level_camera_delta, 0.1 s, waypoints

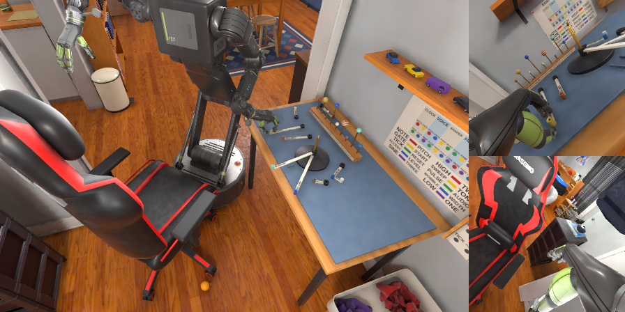R -612 494 957, 0 100 0, -44 0 -90, 96, tips 15 -12 123, 21 106 124, 4 106 125, -13 107 122, -28 104 102. L 180 872 971, 31 95 3, -94 31 -12, 26, tips 15 -27 124, 24 -67 125, 6 -67 125, -10 -40 66, -21 -39 60. Base. Camera 1604, 0 74 67, 100 1 0

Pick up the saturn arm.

R500500500501500500500t500500500 L500505500500501500501t500500500i500501500m500500500r500500500l500500500
